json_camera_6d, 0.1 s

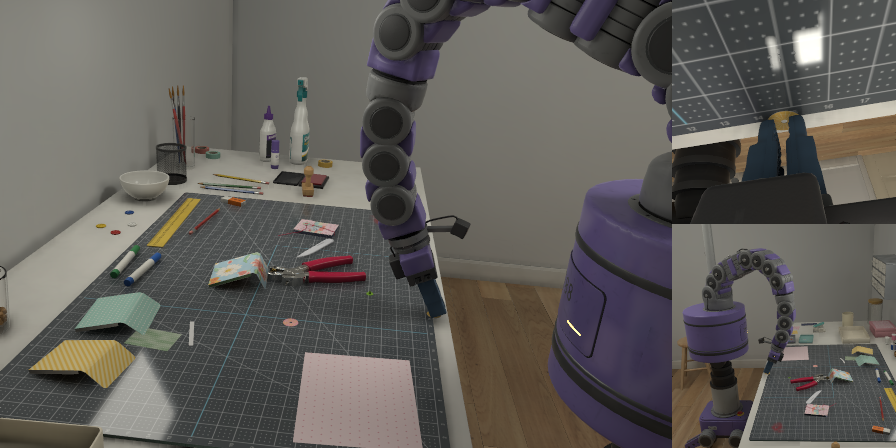R 175 144 1070, 37 88 30, 7 -35 93, 10. Base. Camera 524, 7 -93 -35
{"arm": {"position": [0.175, 0.144, 1.070], "rotation": [-0.925, 0.328, 0.193, 0.071, -0.348, 0.935], "gripper": 0.010}, "base": [0.000, 0.000, 0.000]}

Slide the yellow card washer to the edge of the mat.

{"arm": {"position": [0.179, 0.147, 1.070], "rotation": [-0.923, 0.331, 0.194, 0.072, -0.347, 0.935], "gripper": 0.010}, "base": [0.000, 0.000, 0.000]}
